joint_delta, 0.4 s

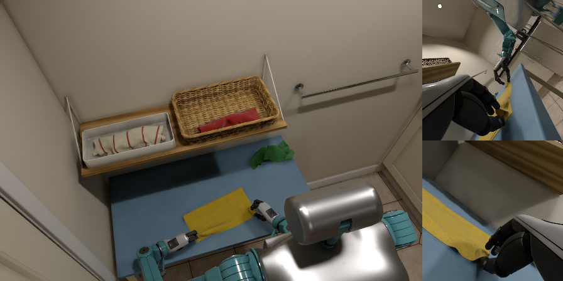R joints 27 21 -82 98 -46 -58 96, 408 25 27, 48 26 -84, 83 16 53, 16, tips 15 31 124, 21 62 126, 4 62 125. L joints 7 48 -18 61 137 -79 -131, 365 331 26, 32 -58 -75, -6 77 -63, 14, tips 15 -33 124, 21 -62 125, 4 -61 125. Torso joints 352. Base. Camera -164 346 1386, 60 -14 -79, -27 -96 -3

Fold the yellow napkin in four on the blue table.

R499505501506500500499501t500500500i500501500m500500500 L501502502495501494499501t500501500i500500500m500500500 B500500500
